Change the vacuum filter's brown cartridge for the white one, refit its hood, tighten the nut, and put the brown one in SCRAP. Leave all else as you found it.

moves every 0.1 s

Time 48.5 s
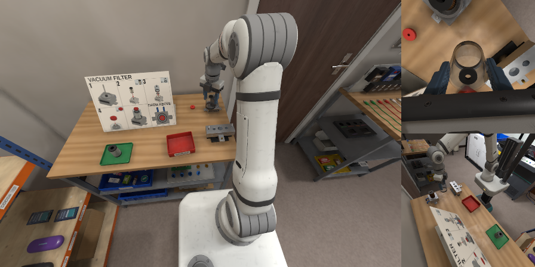C552 R514627402500600500583500444055e525526319

R500557499500497500500
R500549499
R500538499
R500525500
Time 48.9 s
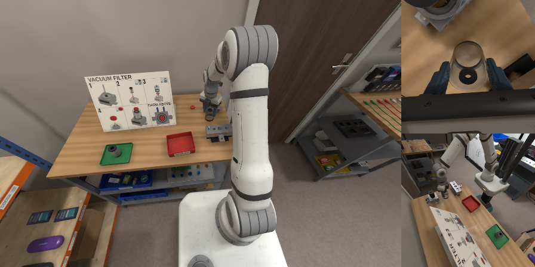C552 R514648401500600500584500446055e523532328

R500514500
R500506499
hold
hold
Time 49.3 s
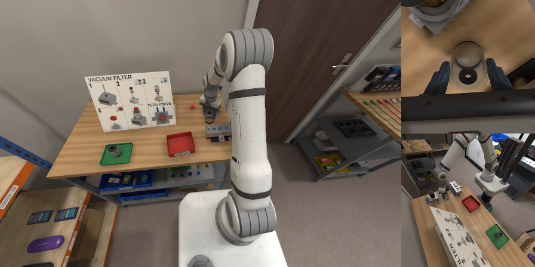C552 R514652401500600500584500446055e523534330

hold
R500500500500500500515
hold
hold
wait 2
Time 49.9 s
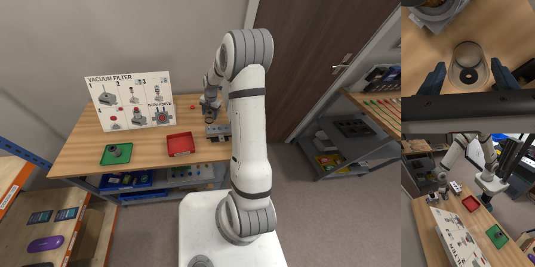C552 R514652401500600500584500446069e523534330

hold
R501498500
R501489500
R500477500
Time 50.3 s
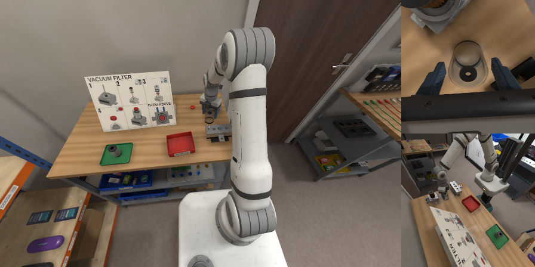C552 R514649401500600500584500446070e523533329

R500463500
R500454501500501500500
R502449509500505500500
R505450519500509500500
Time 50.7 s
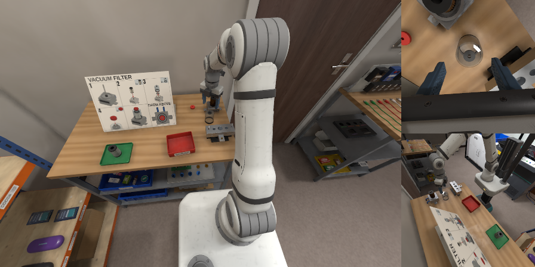C552 R515629404500600500581500442070e525527322

R509464536500510500500
R513484548500510500500
R513509550499510500500
R511528542500510500500
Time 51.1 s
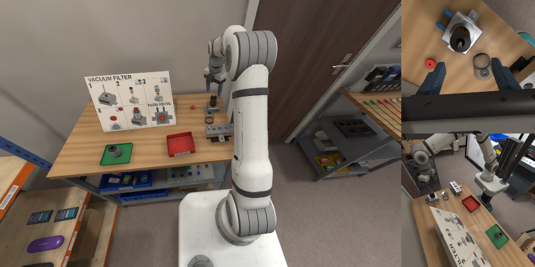C552 R520625423500600499572500430070e526535332

R506540524
R503542508500502500500
R500534501
R500524500501500500460
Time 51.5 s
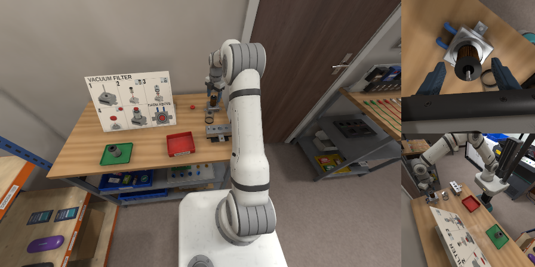C552 R522641427500600499569500428070e527544341

R500513499
hold
hold
hold
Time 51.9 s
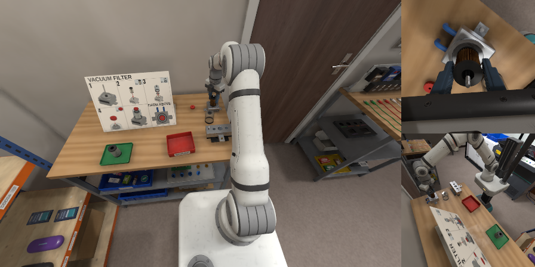C552 R522643427500600500569500428042e527545342

hold
hold
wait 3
R500489500
R500478500
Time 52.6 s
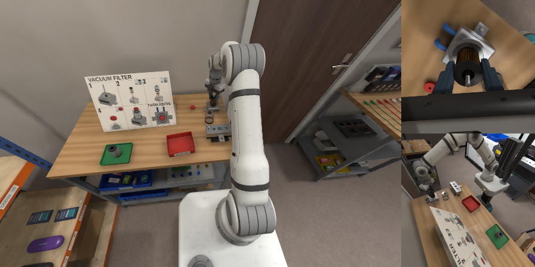C552 R522642427500600500569500428039e527544341

R500465500
R500457500
R499450499
R497447497500502500500
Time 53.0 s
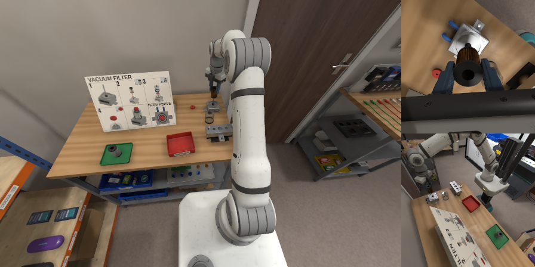C552 R522624427500600500569500428039e527539337

R485454489500510500500
R473467479499518500500
R462483470499521500500
R457497466500522500500
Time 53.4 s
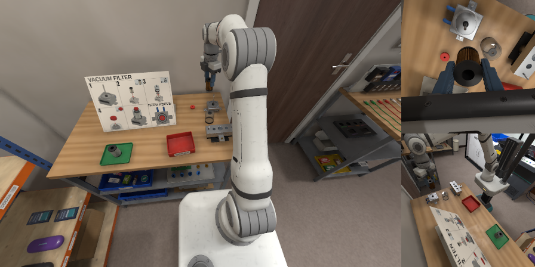C552 R513609421500600500555500416039e523532328

R456507466500522500500
R458514467500522500500
R464526472500521500500
R471537477500521500500
